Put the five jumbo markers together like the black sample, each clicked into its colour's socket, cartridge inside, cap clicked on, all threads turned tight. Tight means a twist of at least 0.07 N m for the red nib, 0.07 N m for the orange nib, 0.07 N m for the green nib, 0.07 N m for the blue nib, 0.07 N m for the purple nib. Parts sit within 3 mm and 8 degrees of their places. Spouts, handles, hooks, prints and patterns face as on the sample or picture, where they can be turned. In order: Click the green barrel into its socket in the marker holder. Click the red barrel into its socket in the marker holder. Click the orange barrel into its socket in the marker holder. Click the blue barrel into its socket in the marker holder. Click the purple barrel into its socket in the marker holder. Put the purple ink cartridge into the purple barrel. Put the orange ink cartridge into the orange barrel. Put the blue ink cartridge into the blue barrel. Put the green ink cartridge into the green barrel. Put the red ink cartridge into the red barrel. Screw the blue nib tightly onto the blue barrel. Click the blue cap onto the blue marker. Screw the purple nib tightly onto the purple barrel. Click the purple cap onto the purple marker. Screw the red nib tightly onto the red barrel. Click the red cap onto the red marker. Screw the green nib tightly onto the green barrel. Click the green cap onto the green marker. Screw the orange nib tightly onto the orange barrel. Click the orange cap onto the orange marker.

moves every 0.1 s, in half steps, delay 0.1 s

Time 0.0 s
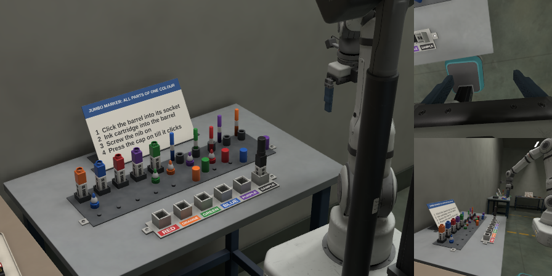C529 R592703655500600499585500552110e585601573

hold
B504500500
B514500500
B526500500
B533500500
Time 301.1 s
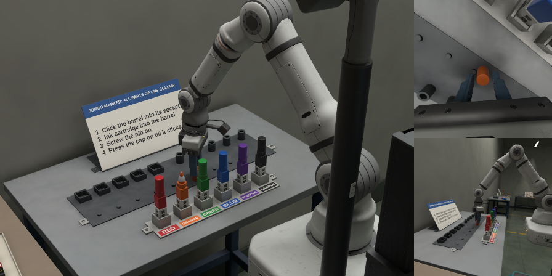C529 R489751646501600500475500403034e530620604

R500512500
hold
hold
R501498499500500500466
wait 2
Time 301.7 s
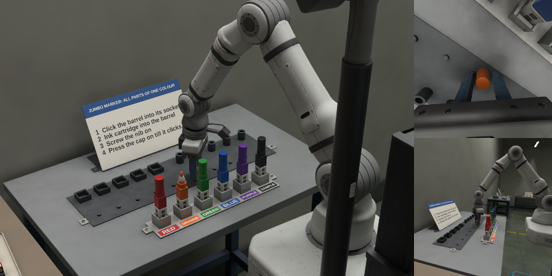C529 R489753646501600500475500403034e529621605

R500500500
hold
hold
hold
hold
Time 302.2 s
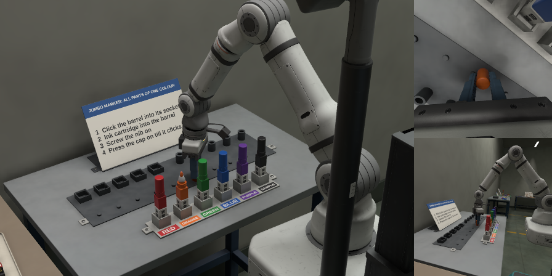C529 R489753646501600500475500403022e529621605

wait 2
R500474497
R498444493
R495416473
R491406451
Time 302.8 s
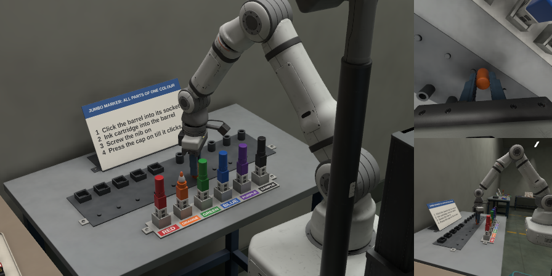C529 R488749645501600500475500403022e531618602

R485408427
R484416414500498500500
R482426407
R480430406
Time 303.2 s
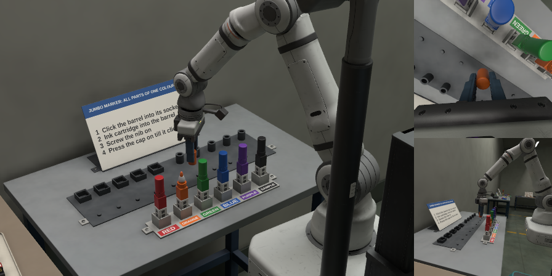C529 R485729631500600501476501403022e541607585

R482434402
R482440402
R482462413497498500500
R484484431
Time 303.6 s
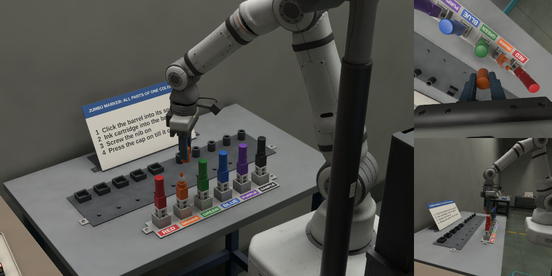C529 R482716611501600501476501403022e548602573

R490506458
R495514479500500500500
R500514494
R500506500
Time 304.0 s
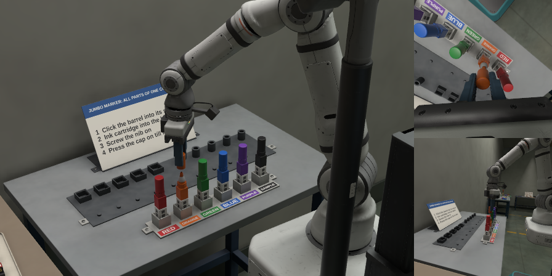C529 R480717603501600500477500403022e547602572

hold
hold
R499514499
R500528497
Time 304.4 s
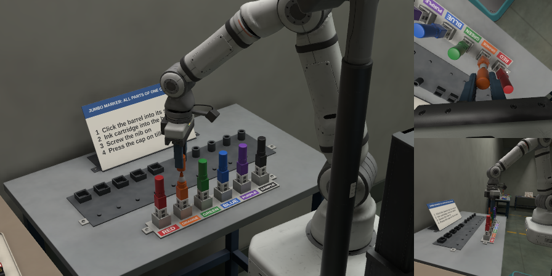C529 R480717604501600500477500403022e547602572

R501536499
R501532499
R501526499
R500522500
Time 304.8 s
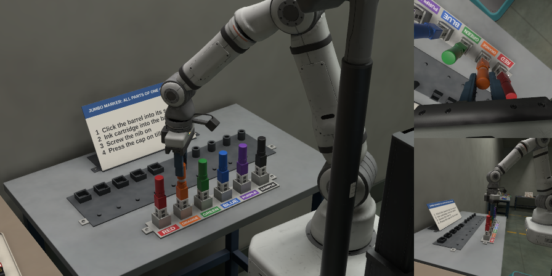C529 R480724603501600500477500403022e544603573

R500516500
R500512500
R500508500
R500510500
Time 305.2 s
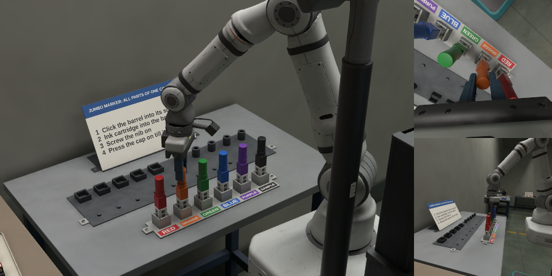C529 R480726603500600500477501403022e542604574

hold
hold
R500500500
hold
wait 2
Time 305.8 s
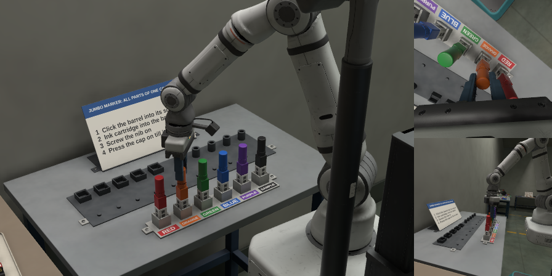C529 R480726603501600500477500403022e542604574

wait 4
R500500500500500500513
hold
hold
hold
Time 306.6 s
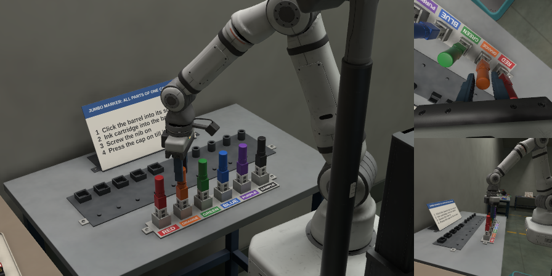C529 R480726603501600500477500403035e542604574

R500496500
R500484500
R500470500
R501460499
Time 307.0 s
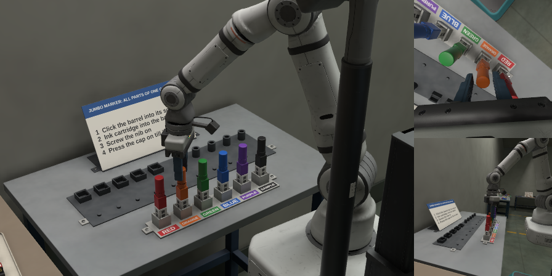C529 R480725603501600500477500403035e542604574

R501462499
R500476500
hold
hold
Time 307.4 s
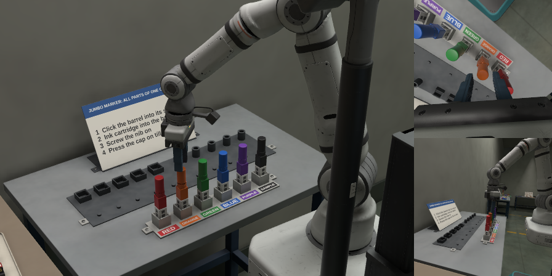C529 R480718603500600500477500403035e546602572

R500500500500500500471
hold
hold
hold
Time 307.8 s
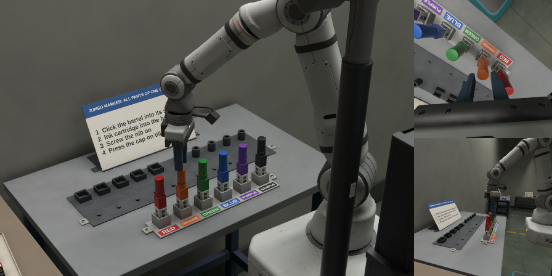C529 R480719603501600500477500403024e546602572

hold
hold
hold
R501502499
R500506500
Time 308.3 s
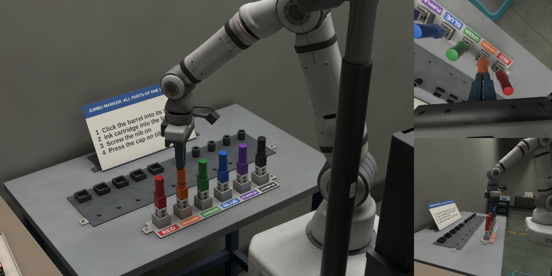C529 R480719603501600500477500403002e546602572

R500508500
R500510500
R500510500
R500510500
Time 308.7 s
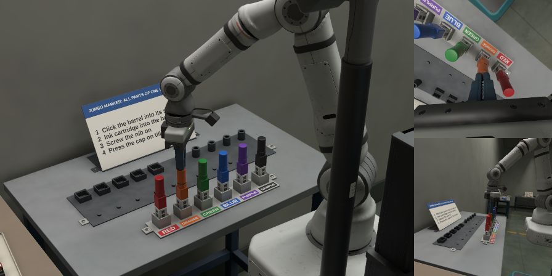C529 R480720603501600500477500403002e546602572

R500512500
R500516500
R500520500
R500524500
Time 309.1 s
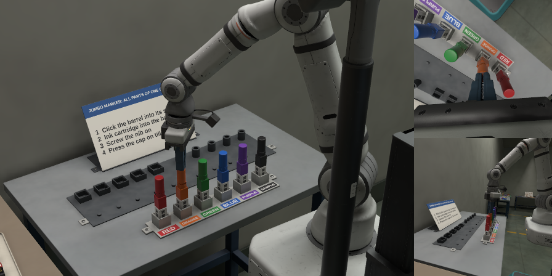C529 R480720603500600501477501403002e545602572

R501528501
R503532500
hold
hold
